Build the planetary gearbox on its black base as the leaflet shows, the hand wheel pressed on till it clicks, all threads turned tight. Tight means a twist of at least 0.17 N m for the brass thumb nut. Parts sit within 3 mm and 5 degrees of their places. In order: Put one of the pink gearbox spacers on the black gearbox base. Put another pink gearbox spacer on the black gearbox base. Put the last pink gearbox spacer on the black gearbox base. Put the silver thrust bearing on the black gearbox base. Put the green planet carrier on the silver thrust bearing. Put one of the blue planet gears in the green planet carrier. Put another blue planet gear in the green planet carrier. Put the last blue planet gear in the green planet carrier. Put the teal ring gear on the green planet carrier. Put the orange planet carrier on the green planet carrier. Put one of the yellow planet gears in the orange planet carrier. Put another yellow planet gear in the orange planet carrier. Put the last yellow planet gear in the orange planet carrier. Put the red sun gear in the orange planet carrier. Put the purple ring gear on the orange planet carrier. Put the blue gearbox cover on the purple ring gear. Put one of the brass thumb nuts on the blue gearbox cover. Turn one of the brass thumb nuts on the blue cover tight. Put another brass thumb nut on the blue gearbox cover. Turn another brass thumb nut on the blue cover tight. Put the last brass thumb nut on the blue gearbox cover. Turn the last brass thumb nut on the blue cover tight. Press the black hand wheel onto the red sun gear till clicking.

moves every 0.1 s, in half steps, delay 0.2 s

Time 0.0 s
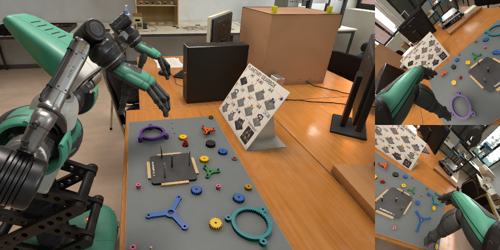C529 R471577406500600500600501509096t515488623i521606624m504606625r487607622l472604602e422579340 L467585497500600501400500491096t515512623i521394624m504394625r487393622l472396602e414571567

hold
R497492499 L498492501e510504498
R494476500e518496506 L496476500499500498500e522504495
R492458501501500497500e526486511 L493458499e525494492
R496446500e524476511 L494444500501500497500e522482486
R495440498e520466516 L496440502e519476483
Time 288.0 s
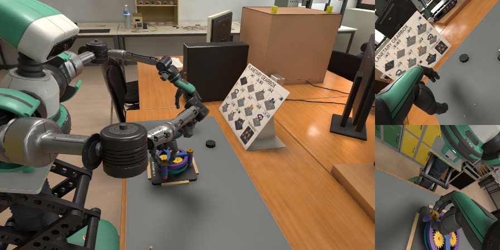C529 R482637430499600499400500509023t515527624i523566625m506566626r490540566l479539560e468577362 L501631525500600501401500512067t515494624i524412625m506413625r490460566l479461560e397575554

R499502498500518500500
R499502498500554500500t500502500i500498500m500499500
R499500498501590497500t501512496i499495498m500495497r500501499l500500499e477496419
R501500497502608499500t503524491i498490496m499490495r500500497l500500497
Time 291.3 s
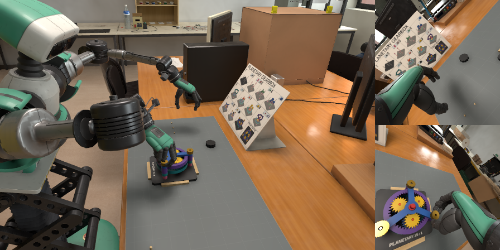C529 R482638430500600500592500461020t514528624i523565625m506563625r490543556l478542551e466562360 L501631525500600501401500512067t515494624i524412625m506413625r490460566l479461560e397575554

R498500496500380500500t499501499i500499500e450506397
R499500498502388499500t499502499
R500498500502406499500t499501499m500500499e466488451
R500498500502420499500
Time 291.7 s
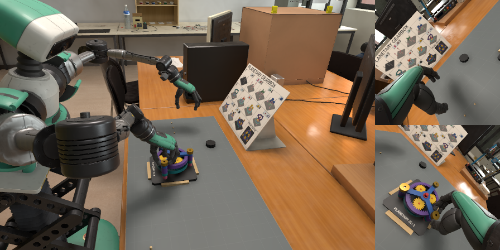C529 R482638430499600498590502544021t515528624i523565625m506564625r490543556l478542551e458561339 L501631525500600501401500512067t515494624i524412625m506413625r490460566l479461560e397574554

R500496500500426500500
R502500499501430502500t501498501m500502501r500498505l501498504
R503498501502432499500t501504500i500497499m500499500r500497509l501498508e504546490
R502500499502430499500t502511498i500495499m500496499r500498506l501499505e511576489
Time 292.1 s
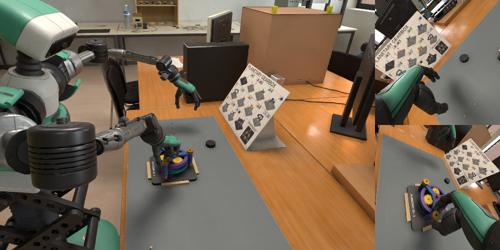C529 R482638430500600498547502588021t514528623i523565625m506565624r490543556l478542551e453559332 L501631525500600501401500512067t515494624i524412625m506413625r490460566l479461560e397574554

R499500498500420500500t500500501i500502501m500501501r500500504l500499504e519592505
R500498500500406500500t500498501r500500502l500500502e527582528
R500500500501394502500i500503500m500503501
R498500501501386502500m500501500r500500502
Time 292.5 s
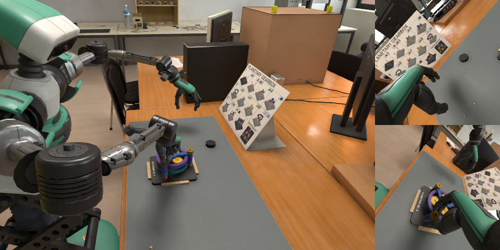C529 R482638430500600499497501600019t516529624i524564625m506564624r490540564l479539558e455572331 L501631525500600501401500512067t515494624i524412625m506413625r490460566l479461560e397575554

R498500501500380500500i500500499e547516591
R498500501499378498500
R500498500498406501500
R500498500498452501500
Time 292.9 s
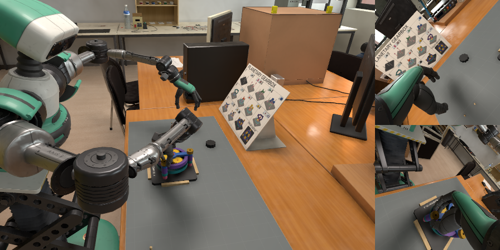C529 R482638430500600500426500568024t515527625i524567625m506566625r490540566l478539559e463581345 L501631525500600501401500512067t515494624i524412625m506413625r490460566l479461560e397574554

R500498500i500500501
hold
hold
R500500500499506498500t500505500i500495500m500496500
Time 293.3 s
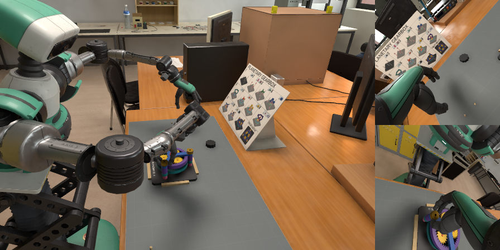C529 R482637430499600499405499531024t515527625i523566625m506566625r490540566l478539559e467582356 L501631525500600501401500512067t515494624i524412625m506413625r490460566l479461560e397575554

R500500500499518498500t500510498i500495499m500496499r500500499e496492484
R499498498500556500500t502521493i499490496m500491496r500500497l501500498
R498498496500594500500t504532486i498484494m499487493e469492417
R497500497500616500500m499488494r500500497l501500497
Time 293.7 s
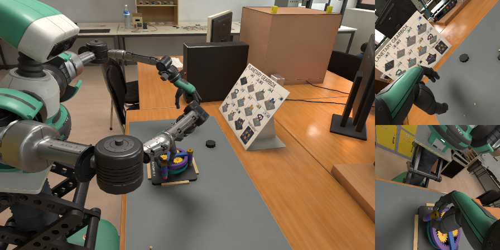C529 R482638430500600499407500536019t515529625i524564626m506564625r490540566l478539559e467581354 L501631525500600501401500512067t515494624i524412625m506413625r490460566l479461560e397574554

R497498499500618500500t506531486i497484494m500487494r500500497e454480411
R498498501502608499500t507531486i496483494r500500497l501500498
R496498502502598499500t507529487r500500497l500500498
R496498502502592499500t506526489i497485494m499489495l500500498
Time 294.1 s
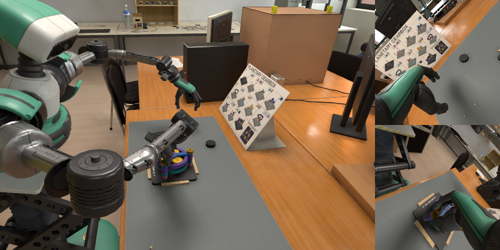C529 R482638430500600498456502590015t513533623i525563625m506562624r490540562l479540556e459579337 L501631525500600501401500512067t515494624i524412625m506413625r490460566l479461560e397575554

R496498502502588499500t506523490i498487495m499491496r500501497l500500498e479468476
R496498502500584500500t506522492i498488496m499492497l500501498
R496498502500584500500t506521492m500493497r500501498l500501498e499496498
R499498503500588500500t506524491i498487496m500492497r500501498
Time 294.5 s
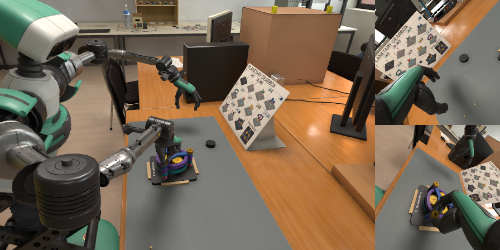C529 R482638430499600499523501597015t514532624i524564625m506562624r490540559l479540554e453574328 L501631525500600501401500512067t515494624i524412625m506413625r490460566l479461560e397575554

R499498503499592498500l500501499
R499498503499602498500t505525490i497486495m500491496r500501499l500501499
R500498504499614498500r500501499e551502580
R502498504499620498500r499501499
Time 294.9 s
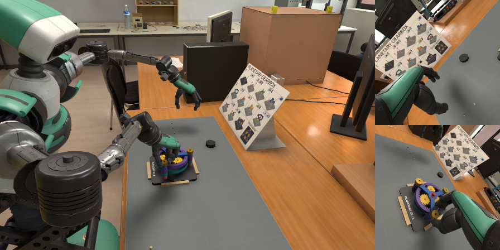C529 R482638430499600499576501566016t515532624i524564625m505562624r490541557l478541552e455574330 L501631525500600501401500512067t515494624i524412625m506413625r490460566l479461560e397575554

R502498504499620498500e552506617
R502500504499620498500t506527489i498485495e543496617
R502498504497616499500i498484495r500501500e529464616
R502498504497578499500m500491496e513462583
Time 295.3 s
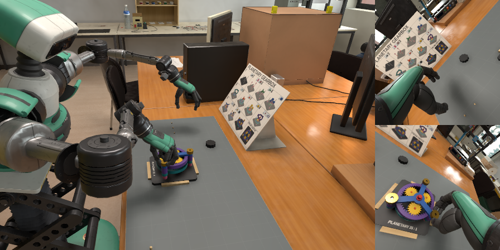C529 R482638430499600500599501488016t515532624i523564625m505561624r490542556l478542551e465575349 L501631525500600501401500512067t515494624i524412625m506413625r490460566l479461560e397574554

R503498503497532499500i498484494
hold
hold
R503498501499494498500t505521492i499488496m501493497e498486501
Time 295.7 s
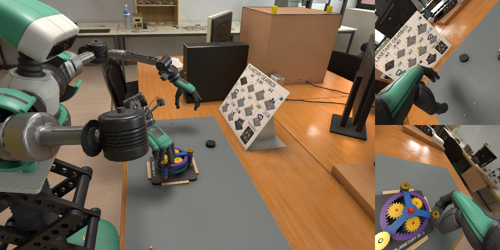C529 R482638430500600499578499437015t514532624i523564625m505562624r490543556l478542551e468570365 L501631525500600501401500512067t515494624i524412625m506413625r490460566l479461560e397574554

R503498501499482498500t502508498i499495499m500497499e495472493
R504498500500444500500t499500500i500501500m500501500e487462464
R504498500501406502500t500499500
R502498499500384500500t500499500i500502500m500502500
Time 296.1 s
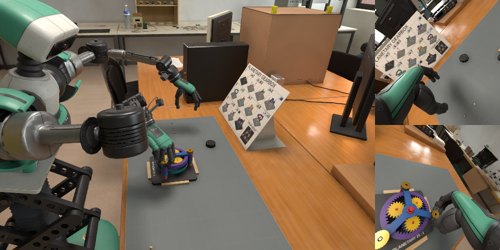C529 R482638430501600499581499442016t515531624i524564625m505561624r490543556l478542551e468567364 L501631525500600501401500512067t515494624i524412625m506413625r490460566l479461560e397574554

R499500498500380500500
R499500498500380500500i499500500e450504393
R499498498500384500500t500501499i500499500
R500496500501396497500
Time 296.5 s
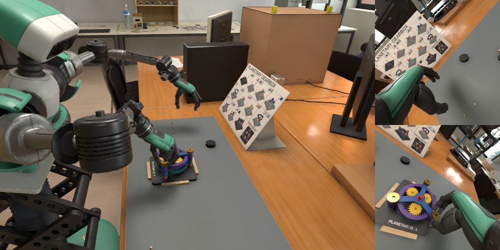C529 R482638430499600500599501512021t515528624i523566625m505564624r490543556l478542551e462564346 L501631525500600501401500512067t515494624i524412625m506413625r490460566l479461560e397574554

R502498499502408499500
R502500499501416502500m500499500e483490481
R502498499503422501500
R503496501502426499500e501514497
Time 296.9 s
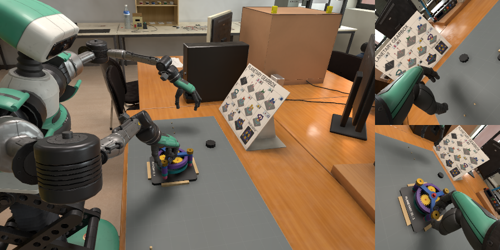C529 R482638430500600498563501577021t514529623i523565625m505564624r490543556l478542551e454565331 L501631525500600501401500512067t515494624i524412625m506413625r490460566l479461560e397574554

R503500501502426499500e511554500
R501500502500416500500e519582509
R499502498500406500500t499502500e526580526
R499498498500398500500
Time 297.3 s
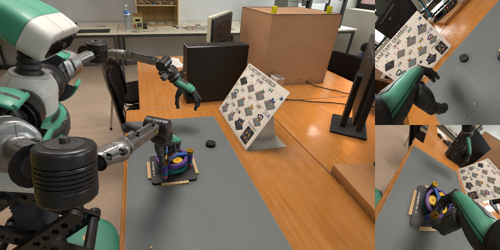C529 R482637430500600499514501599021t515528623i523565625m505564624r490543556l478542551e454568330 L501631525500600501401500512067t515494624i524412625m506413625r490460566l479461560e397574554

R497498499500390500500
R498498501500382500500t500500501
R499500503500380500500t501500500m500499499e543508601
R499500503498406501500t500501500
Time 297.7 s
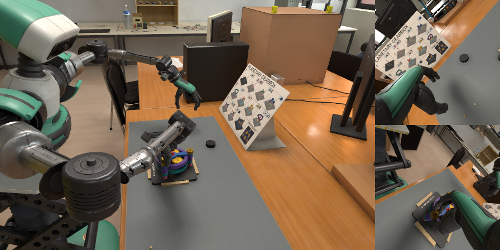C529 R482638430500600499445501583020t514529624i523566625m505564624r490543556l478542551e461581339 L501631525500600501401500512067t515494624i524412625m506413625r490460566l479461560e397574554

R498498501498452501500t500501499m500499500
hold
hold
hold
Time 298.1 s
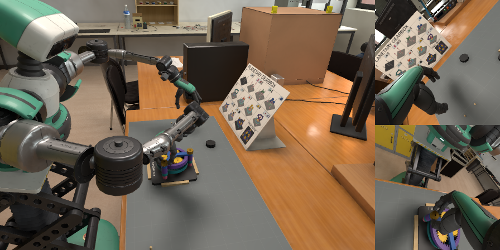C529 R482637430499600499406500534021t514528624i523565625m505563624r490543556l478542551e467582355 L501631525500600501401500512067t515494624i524412625m506413625r490460566l479461560e397574554

R500500500500506500500t501499501m501502501r500497510l501497509
R500500500500518500500t502509498i500495498m501497499r500497509l501498507
R499500498499556498500t502516496i499492498m501494498r500499503l501499503e485496450
R499500498499594498500r500500497l501501497
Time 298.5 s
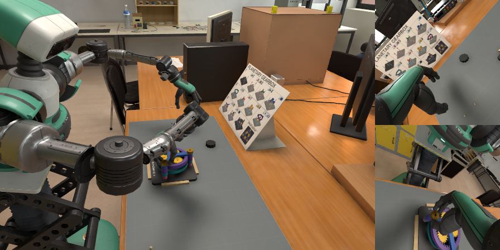C529 R482638430499600499406500535021t514528624i523565625m505563624r490542558l478540553e467582355 L501631525500600501401500512067t515494624i524412625m506413625r490460566l479461560e397574554

R499498498500614500500t503518495i499492498m500494498e458488405
R499498498502616499500t504521493i499490497m500492497r500500497l500501498
R500500500502608499500t505524491i498488496m499490496r500501497l500500498
R498500501502600499500t506526489i497486495m499488494l500500498e464472446
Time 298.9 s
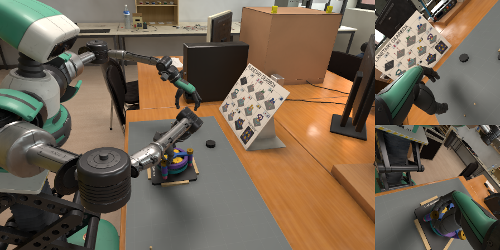C529 R482638430500600498440501580017t513531624i524563625m506562624r490540561l479540555e462581341 L501631525500600501401500512067t515494624i524412625m506413625r490460566l479461560e397575554

R498500501502592499500t507531486i497483493m499486493r500501498l500501498
R498498501502586499500r500501498l500501498
R498498501502582499500m500487494
R498500501500584500500r500501499l500501499
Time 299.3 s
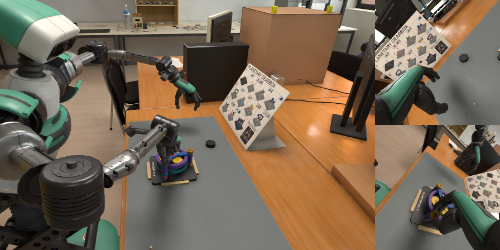C529 R482638430499600499509501600015t514532623i523563625m505561624r490541558l478540553e454576329 L501631525500600501401500512067t515494624i524412625m506413625r490460566l479461560e397575554

R498500501500588500500t506529487i497484494m500488495
R497500503499592498500t506527488m500489495
R499500503499602498500
R499500503500612500500t506526489i498485495
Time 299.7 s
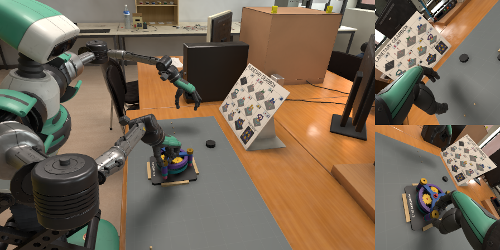C529 R482638430499600499564501576015t514532623i524563625m506561624r490542556l478542551e453574329 L501631525500600501401500512067t515494624i524412625m506413625r490460566l479461560e397575554

R500500504500618500500
R500500504499620498500e551512615
R500500504499620498500m500490496e542496619
R502500504497614499500t505526490m500491496e529464614
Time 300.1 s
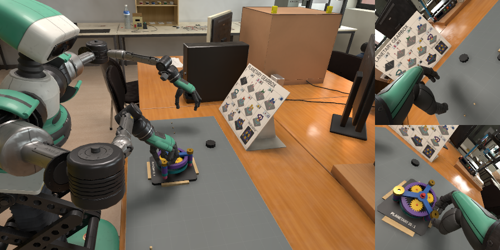C529 R482638430499600500600501509015t514531623i524563625m506561624r490542556l478542551e462577343 L501631525500600501401500512067t515494624i524412625m506413625r490460566l479461560e397575554

R502498504497576499500i498486495e515462576
R503498503499534498500t505525490
hold
Rt507524491
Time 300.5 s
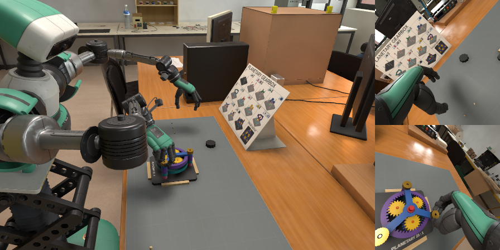C529 R482638430500600499580499440015t513532623i524563625m506561624r490542556l478542551e468573364 L501631525500600501401500512067t515494624i524412625m506413625r490460566l479461560e397574554

Rt506519494i498489497m500492497
R503498501500494500500t502508498i499496499m500497499e498486496
R503498501500484500500t499500500i500501500m500501500e496474495
R503500501500448500500t500499500e489464470
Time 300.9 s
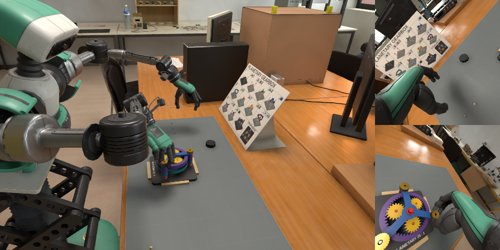C529 R482638430501600500578499437016t513531623i524563625m506561624r490542556l478542551e469572364 L501631525500600501401500512067t515494624i524412625m506413625r490460566l479461560e397574554

R503500501500410500500i500502500m500502500
R500500500500388500500
R499498498500384500500t500501499i500501500
R499498498500382500500i500499500
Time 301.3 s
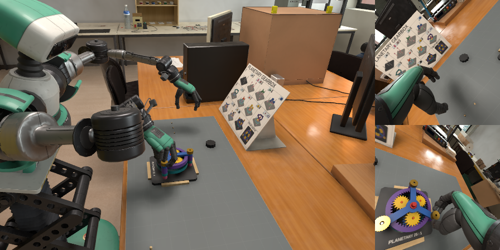C529 R482638431500600500595500468020t513529624i524564625m506564624r490542556l478542551e467567357 L501631525500600501401500512067t515494624i524412625m506413625r490460566l479461560e397575554

R501498497500384500500e447502401
R501498497502394499500
R500498500503408501500t502501501i499499500r500498510l501497508
R500498500501416502500t503506499i499497499m500498499r500498508l501497507e480494474
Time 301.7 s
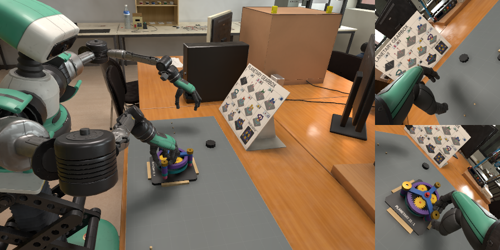C529 R482638430499600499587501549021t513529623i524565625m506564624r490542556l478542551e458567336 L501631525500600501401500512067t515494624i524412625m506413625r490460566l479461560e397575554

R502498499500420500500t503512497i499494498m500495498r500500502l501499502
R503498501502422499500t501509498i499495499m500496499r500500497
R503498501502422499500t499505499i499496499m500497500r500500497e508536503
R501498502502416499500t498504499i499498499m500499500r500500497l500501498e515568509
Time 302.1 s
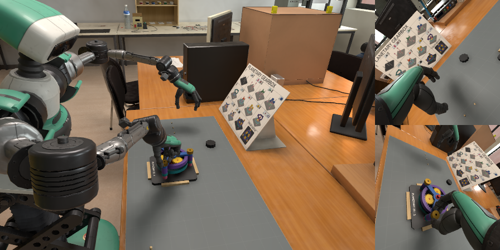C529 R482638430499600498541502591018t516531623i524564625m506564624r490541563l479539557e453566330 L501631525500600501401500512067t515494624i524412625m506413625r490460566l479461560e397575554

R500498500501408502500t498503499i500499499m501500500l500501498
R500500500499398503500t498502500i500499500m501501500r499501498
R500498500500388500500t498500500i500499500r499501500l500500501
R498500501500384500500t499500500i500499500r500500502
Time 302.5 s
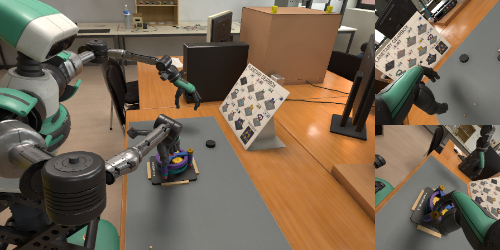C529 R482638430500600499483501598019t515530624i523564625m506564625r490541559l479541554e456576332 L501631525500600501401500512067t515494624i524412625m506413625r490460566l479461560e397574554

R498500501500384500500t500499500l500499502e543510597
R498500501500412500500r500500502l501499502
R500498500498456501500i500499500r500500502l501499502
R499500498t501501500r500500502
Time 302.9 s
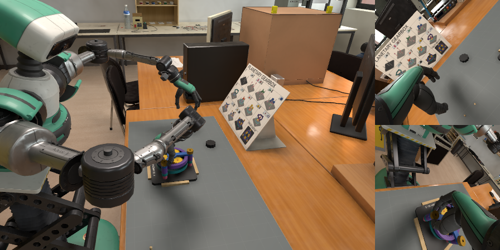C529 R482638430500600499416500555021t514529624i524565625m507564625r490541560l478540555e465581349 L501631525500600501401500512067t515494624i524412625m506413625r490460566l479461560e397574554

Rl500500501
Ri500501500m500501500r500500501l500500501
Rt501500500i500499500m500500501
hold
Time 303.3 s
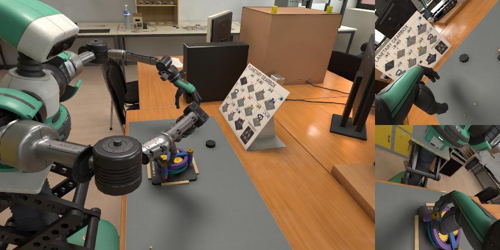C529 R482638430500600499407500538021t514528624i524564625m507564625r490541563l479539557e466581354 L501631525500600501401500512067t515494624i524412625m506413625r490460566l479461560e397574554

R500498500500504500500t501505499i500497499m499497499
R498498501500510500500t501511498i499495499m499495498r500500499l500500499
R498500501500538500500t501516496i499492498m499493497r500500497l501501498
R500500500500580500500t502518494i498491497m500492497e476492432
R499498498502608499500t503522492i498490496m500492496r500500497l501501498
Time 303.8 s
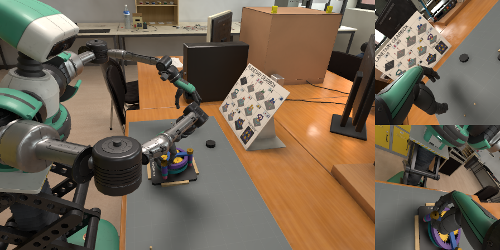C529 R482638430500600499409500541018t515530624i524563625m506563625r490541563l479539557e466581353 L501631525500600501401500512067t515494624i524412625m506413625r490460566l479461560e397574554

R499498498502616499500t503523491i498489496m500491496r500500497l500500498
R500498500500608500500t503525490i498487495m500489495l500500498e456476427
R498498501500598500500t504528488i498485495m500487495r500501497l500500498
R498498501502592499500t504531486i497483494m499486494l500501498
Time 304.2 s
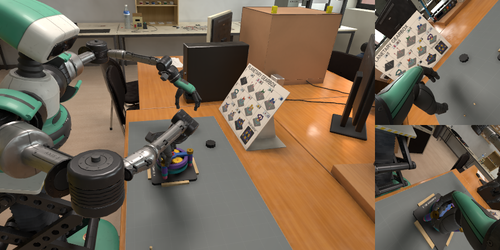C529 R482638430500600499455501589016t515531623i524563625m506562624r490541559l479540554e459580337 L501631525500600501401500512067t515494624i524412625m506413625r490460566l479461560e397575554

R498498501502588499500
R498500501500582500500t504530487i497485494r499501499l500501499
R501500502500582500500t504527489i498485495m500488495
R500500500500586500500t504525490i498487495m501489495
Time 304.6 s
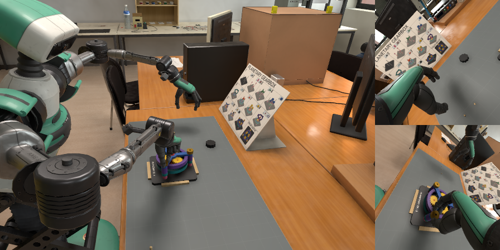C529 R482638430499600499521501598015t514532623i524562625m505562624r490542557l478541552e453574328 L501631525500600501401500512067t515494624i524412625m506413625r490460566l479461560e397574554

R500500500500592500500t504523491i498488496m501490496
R501500502500600500500t503521492i497489496m500491496
R501500502497610499500t503520493e551504574
R501500502497616499500t503519494i498490497m500492497
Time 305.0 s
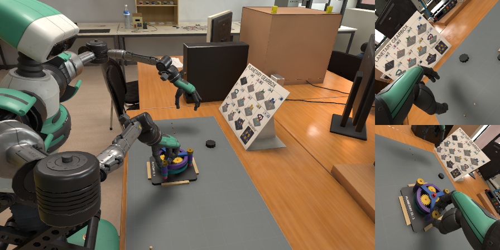C529 R482638430499600500574501568015t514532624i524562625m506562624r490542556l478542551e454574330 L501631525500600501401500512067t515494624i524412625m506413625r490460566l479461560e397574554

R501500502497620499500e554508612
R501500502498620501500t504521493e545506616
R499500503498618501500e533472619
R498500501496588500500e517458593
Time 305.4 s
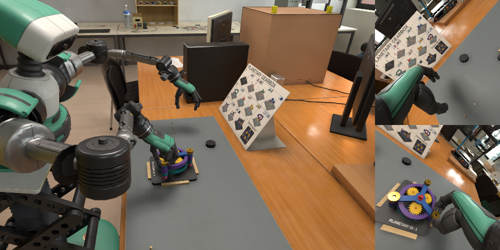C529 R482638430500600501600500493016t514531624i524562625m506562625r490542556l478542551e464575348 L501631525500600501401500512067t515494624i524412625m506413625r490460566l479461560e397574554

R500498500496544500500
Rt505522492i498489496m499491496
hold
Rt505520493i498490496
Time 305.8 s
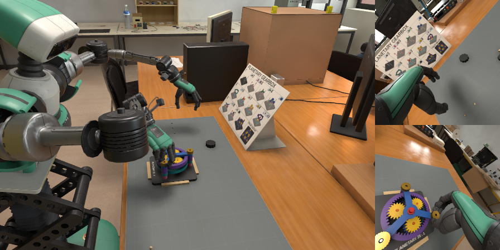C529 R482638430501600500578499438016t513531624i524562625m506563625r490542556l478542551e468570364 L501631525500600501401500512067t515494624i524412625m506413625r490460566l479461560e397574554

R500500500498496501500t502510497i499495498m500496498e499492503
R500500500498490501500t499500500i500500501m501500500e497482499
R500500500500460500500t499499500i500501500m501501500e491464478
R500500500501416502500t500499500i500501500m500502500
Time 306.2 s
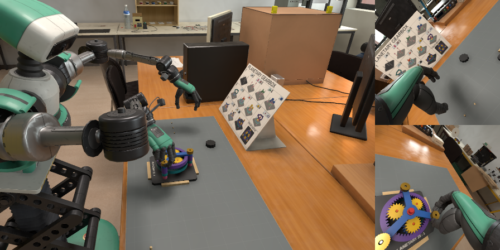C529 R482638430501600499579499438016t514531624i524562625m506562624r490542556l478542551e468570365 L501631525500600501401500512067t515494624i524412625m506413625r490460566l479461560e397574554

R499500498501386502500t500499499i500502499m500502500
R499500498500378500500
R499498498500378500500i500501500e452502386
R499498498500380500500
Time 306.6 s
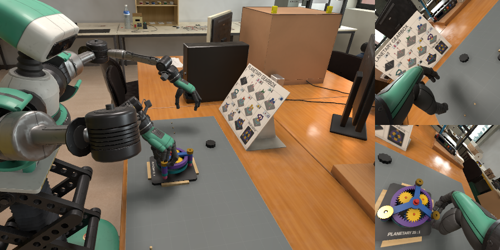C529 R482638431499600500599501485021t514528624i524564625m506565625r490542556l478542551e465565353 L501631525500600501401500512067t515494624i524412625m506413625r490460566l479461560e397574554

R501498497502390499500t501500500i500501500r500498510l501497508e453502424
R501498497502406499500t502509499i499497499m500496499r500498508l501498507
R502498499503418501500t503517496i499493498m500492497r500500503l501499503
R501498502501424502500t502521493i498490497m499490496r500500497l501500498
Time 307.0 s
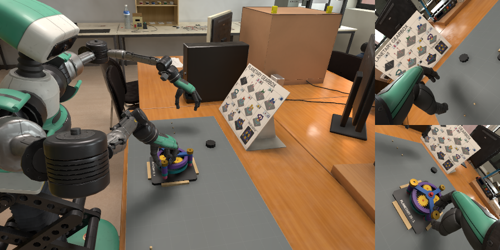C529 R482638430500600498576501564022t514528623i524565625m506566625r490541558l478541553e456565334 L501631525500600501401500512067t515494624i524412625m506413625r490460566l479461560e397575554

R503498501503426501500t501515495i499492498m500493497r500500497l501500498
R502498504502426499500t499511497i499495499m500495498r500500497l500500498e507536501
R502496504500426500500t499506499i500497500m500497500l500500498e516562506
R501498502500412500500t498504499i500498500m500499500r500501497l500501498e524580520
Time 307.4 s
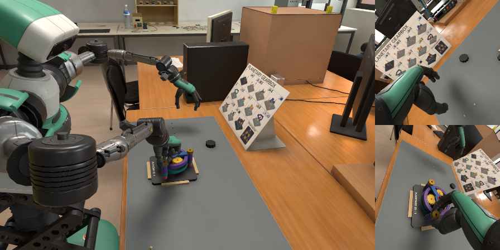C529 R482638430499600499530501595016t516532623i523563624m506563624r490541561l479539556e453565330 L501631525500600501401500512067t515494624i524412625m506413625r490460566l479461560e397574554

R500502500501398502500t497502499i500499500m500500501l500501498
R500498500501386502500t497501499i500501500m500501500r500501499
R498500501500378500500t498501500r500500501l501500500
R498500501498374501500t499500500r500500502l501500502e546514604
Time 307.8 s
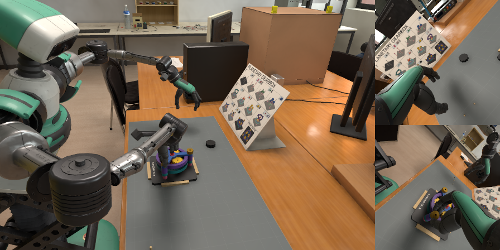C529 R482638430500600499469501595018t516530624i524564625m506563625r490541558l478540553e458579334 L501631525500600501401500512067t515494624i524412625m506413625r490460566l479461560e397575554

R498500501498376501500i500499500r500500503e540498609
R498498501498410501500r500500503l500500503
R497498499496458502500t501501500l500499502e510490539
Rr500499502l500499502
